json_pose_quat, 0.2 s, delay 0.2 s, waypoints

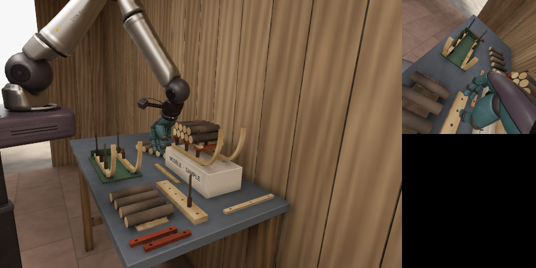R 365 -214 193, -3 -6 -100, 31 95 -7, 28, tips 15 25 124, 24 68 125, 7 68 126, -10 41 66, -21 40 59. Base. Camera -191 -846 465, 76 61 -24, 63 -77 4
{"arm": {"position": [0.365, -0.214, 0.193], "rotation": [0.010, -0.159, -0.987, 0.034], "gripper": 0.028, "thumb": [0.015, 0.025, 0.124], "index": [0.024, 0.068, 0.125], "middle": [0.007, 0.068, 0.126], "ring": [-0.010, 0.041, 0.066], "little": [-0.021, 0.040, 0.059]}, "base": [0.000, 0.000, 0.000]}

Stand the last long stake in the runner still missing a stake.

{"arm": {"position": [0.377, -0.350, 0.171], "rotation": [0.013, -0.268, -0.963, 0.039], "index": [0.024, 0.069, 0.125], "middle": [0.006, 0.069, 0.126], "little": [-0.021, 0.040, 0.060]}}
